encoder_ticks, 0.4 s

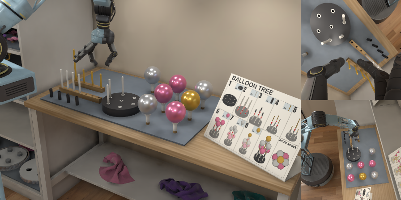R joints 15 47 35 101 -29 45 -105, 705 143 218, -7 7 -99, -75 65 10, 36, tips 0 -31 175, 30 125 157, 0 29 178, -30 125 157. Torso joints 610. Camera -535 -1323 910, 67 61 -43, 68 -74 0
2214,2587,2445,3199,1713,2559,851,36,0,-31,175,30,125,157,0,29,178,-30,125,157,610

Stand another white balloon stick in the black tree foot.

2133,2596,2451,3231,1685,2528,882,36,0,-31,175,30,124,157,0,28,177,-30,124,157,610
